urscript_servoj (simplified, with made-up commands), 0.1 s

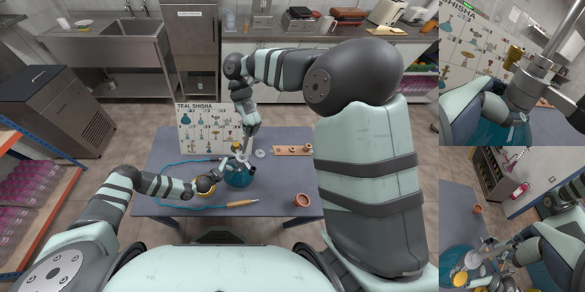R joints 135 -10 11 72 -43 -102 -147, 452 -98 1079, 0 0 -100, -89 -46 0, 5, tips 13 27 104, 13 52 105, 6 37 62, -8 34 55. L joints 60 23 57 97 -46 24 -39, 452 -97 847, 9 -97 -22, -100 -9 0, 50, tips 13 -10 105, 17 -70 105, 4 -75 105, -10 -85 102. Torso joints 737. Base. Head 0 55. Camera 126 1 1459, 57 0 -82, 0 -100 0
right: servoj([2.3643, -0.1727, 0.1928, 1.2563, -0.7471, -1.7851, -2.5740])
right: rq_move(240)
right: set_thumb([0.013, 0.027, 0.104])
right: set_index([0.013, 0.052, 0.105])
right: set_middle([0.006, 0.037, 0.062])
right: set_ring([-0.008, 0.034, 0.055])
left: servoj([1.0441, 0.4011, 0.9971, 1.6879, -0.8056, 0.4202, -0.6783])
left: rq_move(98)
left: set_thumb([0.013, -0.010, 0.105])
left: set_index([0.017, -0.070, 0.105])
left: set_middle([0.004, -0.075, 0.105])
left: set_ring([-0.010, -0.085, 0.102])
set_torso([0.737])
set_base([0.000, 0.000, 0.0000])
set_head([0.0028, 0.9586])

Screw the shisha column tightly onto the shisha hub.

right: servoj([2.3380, -0.0090, 0.3341, 1.2853, -0.4889, -1.7300, -2.3664])
right: rq_move(255)
right: set_thumb([0.014, 0.036, 0.102])
right: set_index([0.014, 0.042, 0.102])
right: set_middle([0.006, 0.037, 0.059])
right: set_ring([-0.008, 0.034, 0.052])
left: servoj([1.0426, 0.4021, 0.9967, 1.6850, -0.8073, 0.4176, -0.6774])
left: rq_move(144)
left: set_thumb([0.011, -0.038, 0.098])
left: set_index([0.017, -0.055, 0.104])
left: set_middle([0.003, -0.067, 0.105])
left: set_ring([-0.011, -0.079, 0.103])
set_base([0.000, 0.000, 0.0005])
